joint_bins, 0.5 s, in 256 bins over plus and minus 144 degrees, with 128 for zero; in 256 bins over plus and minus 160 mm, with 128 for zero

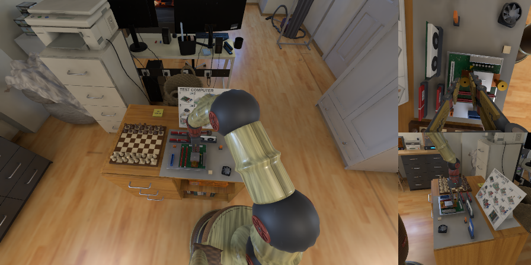R joints -34 22 38 87 0 32 -72, 494 314 91, 0 0 -100, -96 -28 0, 24. Torso joints 226. Camera 47 209 964, 54 10 -84, 18 -98 0

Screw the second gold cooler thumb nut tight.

128 128 128 128 128 128 182 29 128
